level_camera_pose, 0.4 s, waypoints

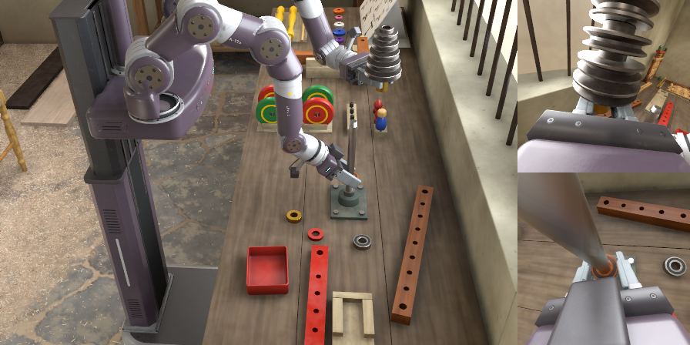R 207 973 1234, 73 68 11, 15 1 -99, 45. L 294 747 1353, 59 0 -80, -80 1 -59, 30. Base. Camera 1869, -3 61 79, 100 5 0
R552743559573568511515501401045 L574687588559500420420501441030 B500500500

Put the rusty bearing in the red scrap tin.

R551731558574567511515500401035 L573686588559500420420501441000
